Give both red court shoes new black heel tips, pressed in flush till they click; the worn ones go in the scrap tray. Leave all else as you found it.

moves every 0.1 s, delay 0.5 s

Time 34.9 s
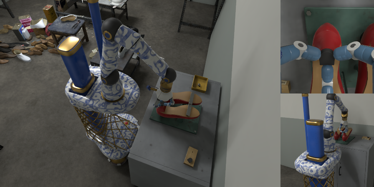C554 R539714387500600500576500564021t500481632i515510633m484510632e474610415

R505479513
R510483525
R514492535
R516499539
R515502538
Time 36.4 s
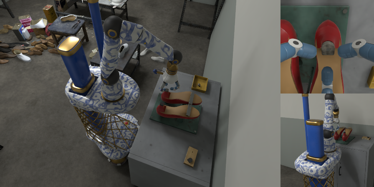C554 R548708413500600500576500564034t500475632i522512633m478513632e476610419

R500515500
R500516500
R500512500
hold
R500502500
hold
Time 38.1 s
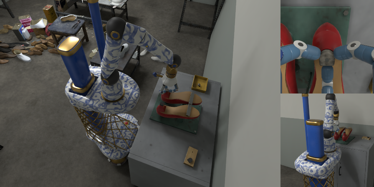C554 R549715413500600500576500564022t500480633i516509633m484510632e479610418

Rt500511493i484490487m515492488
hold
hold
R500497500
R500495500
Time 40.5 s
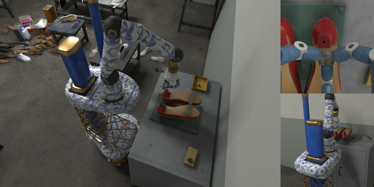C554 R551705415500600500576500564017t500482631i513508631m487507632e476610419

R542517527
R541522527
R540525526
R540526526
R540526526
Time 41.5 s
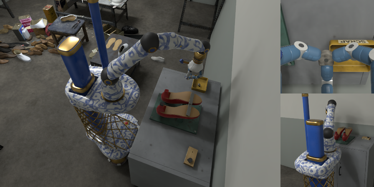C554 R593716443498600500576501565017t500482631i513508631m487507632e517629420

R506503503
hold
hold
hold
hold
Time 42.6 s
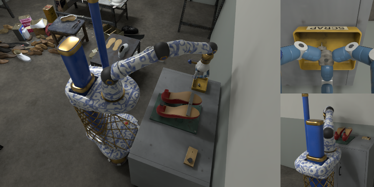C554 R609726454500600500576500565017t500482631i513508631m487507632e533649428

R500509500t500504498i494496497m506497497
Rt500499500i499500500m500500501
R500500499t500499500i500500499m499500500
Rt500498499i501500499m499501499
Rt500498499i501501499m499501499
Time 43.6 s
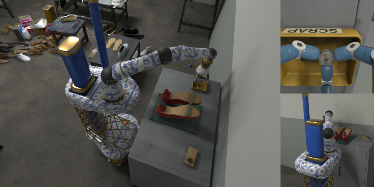C554 R614739457500600500576500565021t500479632i515509632m485508633e538660432

Rm499501501
hold
hold
R499486500
R499472496500501500500t500497500i503502500m498502500
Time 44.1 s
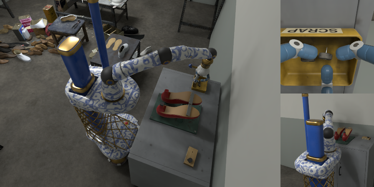C554 R614739457500600500576500565029t500477631i518512632m481510632e538660432

R495464483500504500500
R491465469500507500500i502501500m498501500
R488466459500510500500
R487468455500512501500
R487470454500515501500e484476475
R487470454500517501500e483478477
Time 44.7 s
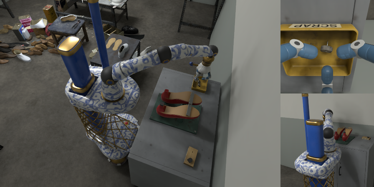C554 R614732456500600500577500564032t500476632i521512632m479512633e537658432

R486470454499519500500e483480480
R486472454499522501500e483483483
R486480451500524501500
R486487448500525501500
R485494446500526500500
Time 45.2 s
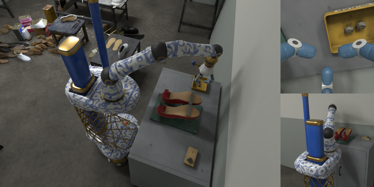C554 R608715434500600501589499546035t500474632i522513632m478513633e529643420

R485498447500526500500
R485500446499527501500
R485500446499528501500
R484500446500529500500
R484500446500529500500
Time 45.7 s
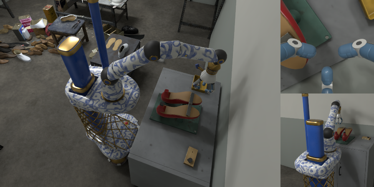C554 R601705409500600500600500506035t500474632i522513632m478513633e520634411

R485500446500529500500
R485500446499528501500
R484500446499528501500
R485501446499527500500
R486507448500526500500
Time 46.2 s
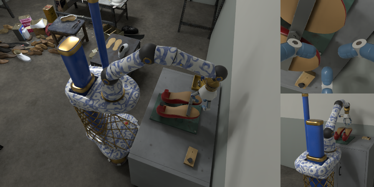C554 R593704381500600501590500457035t500474632i522513632m478513633e515631402

R486514449500525500500
R487524453499524500500
R487532457499522500500
R488536459499520500500
R489536459499518500500
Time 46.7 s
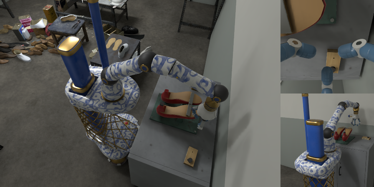C554 R586705352500600500558500418035t500474632i522513632m478513633e514635392

R490534461499515499500
R490531465499513499500
R492527474499511500500
R495523483500508500500
R498514492500504500500
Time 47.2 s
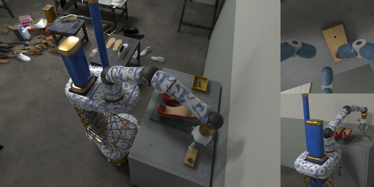C554 R580718331499600501524501403035t500474632i522513632m478513633e517645381

hold
hold
hold
R500507499500501500500
R499513498500502500500
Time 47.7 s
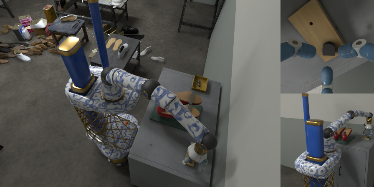C554 R575734315499600501501501400035t500474632i522513632m478513633e518658371

R499514499
R500510500
R500506501
R500502500
hold
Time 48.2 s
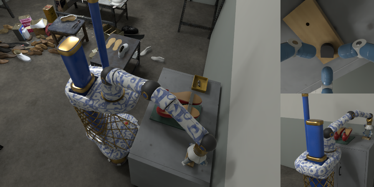C554 R575735314500600500500500400035t500474632i522513632m478513633e518659370

Rt500504500i498499500m503499500
Rt500506500i496498500m505497500
Ri496498500
Rt500504500i496498500m505497500
Ri496498500m505497499
Rt500503500i496497500m505497499
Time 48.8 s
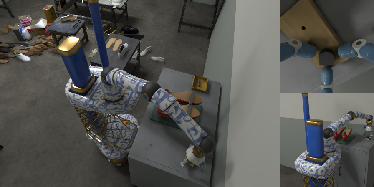C554 R575740314499600500499500400035t500474632i522513632m478513633e519661370

Rt500501500i496497500m501500500
Rt500501499i497498498m503498498
Rt500504496i492496494m508495494
Rt500506496i491495493m510494493
hold
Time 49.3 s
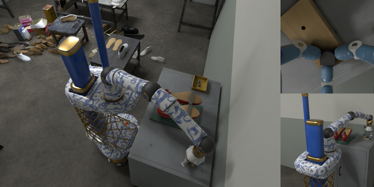C554 R575740314499600500499500400023t500481632i518510632m484509633e519661370

Ri492496495m509496495
Rm508496495
hold
hold
R500497500
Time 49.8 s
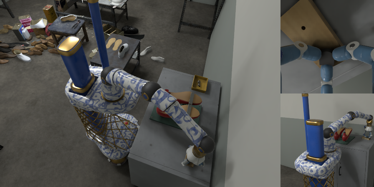C554 R575740314500600500499500400018t500482631i515508632m486507632e519661370

R500494500
R500490500
R500487501
R499479504500499500500
R497471509500497500500
R494467522500491500500
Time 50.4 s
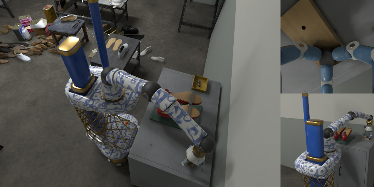C554 R575740314499600500499500400018t500482632i515508632m486507632e519661370

R491467534500485500500
R489467541500479500500
R488467543500474500500t500507496i490495493m510494493
R488467544501469501500i489494492m511494492
R488467544501466501500t500508495m512493492
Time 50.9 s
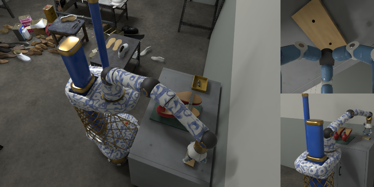C554 R574729317500600500502500400018t500482632i515508632m486508632e517656372

R488469545501462501500
R488472545501460501500
R487479548501459501500i488494492
R487488551501458501500
R486495553501457501500
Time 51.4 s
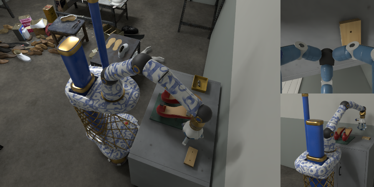C554 R569712338500600499545499411018t500482631i515508632m486507632e507632386

R486498553501458501500
R486500553501459501500
R486500553501460500500
R486502553501463500500
R486503553501466501500
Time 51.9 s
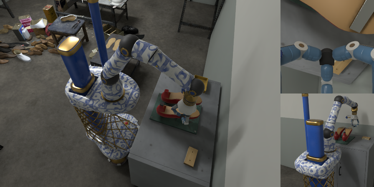C554 R562702363500600499593499463018t500482631i515508632m486507632e494618399

R487504551501471501500
R487504548501475501500
R489504541501480501500
R491505533501485500500
R494507521501492500500
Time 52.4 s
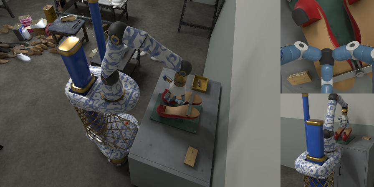C554 R554702390501600499595500531018t500482631i515508632m486507632e482611411

R496507513t500505497i492496495m507495495
R499505505
R500502502
R500501500
hold
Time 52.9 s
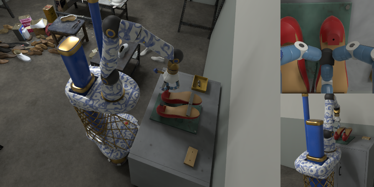C554 R548705411500600500577500564018t500482631i515508632m486507632e474609419

hold
hold
R500503500
R501506500
R501508499
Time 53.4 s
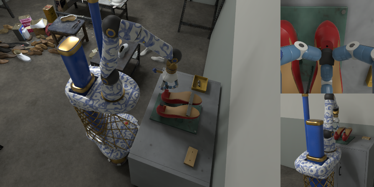C554 R548706414500600500576500565018t500482631i515508632m486507632e474609420

R501508499
R500507500
R501504500
R501502500
R501502499
R500503499
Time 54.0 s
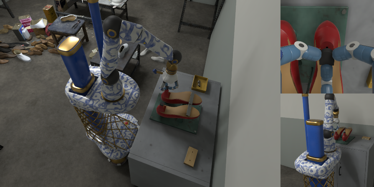C554 R548709413500600500576500564018t500482631i515508632m486507632e475609419

R500503500
R500502500
R500502500
R500502500
Rt500506497i491495494m509495494
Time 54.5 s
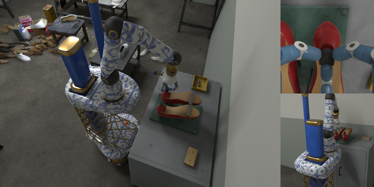C554 R548711413500600500576500564018t500482631i515508632m486507632e477610418

Rt500507496i490494493m511494493
Rt500508495i489493492m512494492
R500502500t500510494i486492490m514492490
R500504500t500514491i482490485m518490485
R500507500i481489484m519489484
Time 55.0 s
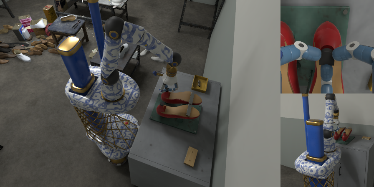C554 R548712413500600500576500564018t500482631i515508632m486507632e477610418

R500510500
R500511500
R500513500i481489485
R500513500
hold
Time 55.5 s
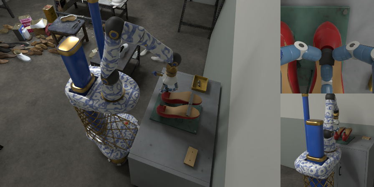C554 R548712413500600500576500564018t500482631i515508631m486507632e477610418

hold
R499506500
R499502500
R499499500
R499497499
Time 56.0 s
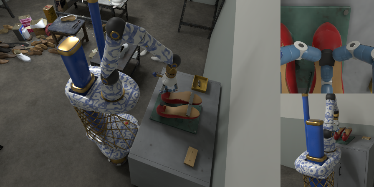C554 R549715413501600500576500565018t500482630i515508630m486507631e479610417

R499496500
Ri480489484m520489484
hold
hold
Rt500507495i489494492m511494492
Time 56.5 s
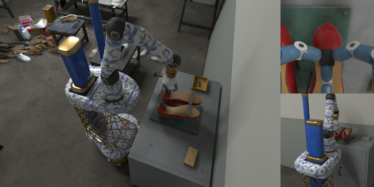C554 R549715413500600500576500565018t500482631i515508631m486507631e478610417

Rt500500499i499500500m501500500
Rt500499500i501500500m499500500
Rt500498500i502501500m499501500
Rt500498500i502501499m499501499
Rt500497500i502501499m498501499
Rt500498500i502501500
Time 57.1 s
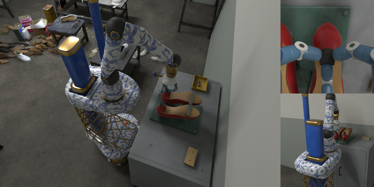C554 R548714413500600500576500564018t500482631i515508632m486508632e478610417

hold
R500494499t500496500i504502500m495503500
R500484499t500496501
R499473496i503502500
R496464490
R493462483
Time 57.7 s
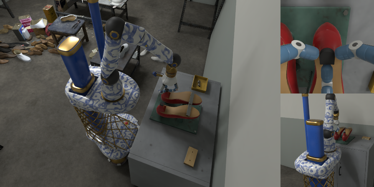C554 R548714413500600500576500564025t500479631i518510632m483509632e478610418

R490464477
R490469476
R491474479
R494483485
R497492493
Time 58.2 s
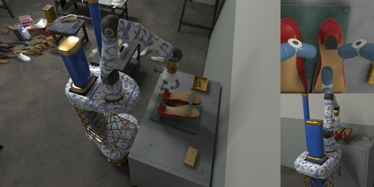C554 R548703411500600500576500564034t500475632i522512632m478512632e473609420

hold
hold
hold
hold
hold
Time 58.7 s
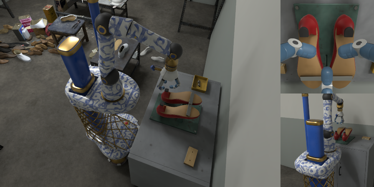C554 R543688400501600500576499565035t500475632i522513632m478512632e466608422

hold
hold
hold
hold
hold
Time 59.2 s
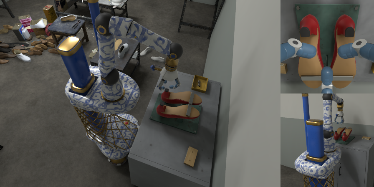C554 R543688400500600500576500565035t500475632i522513632m478512632e466608422

hold
hold
hold
hold
hold
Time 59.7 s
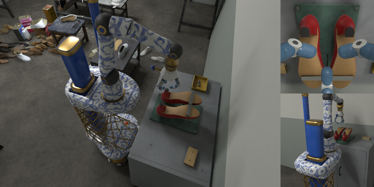C554 R543688400500600500576500565035t500475632i522513632m478512632e466608422

done
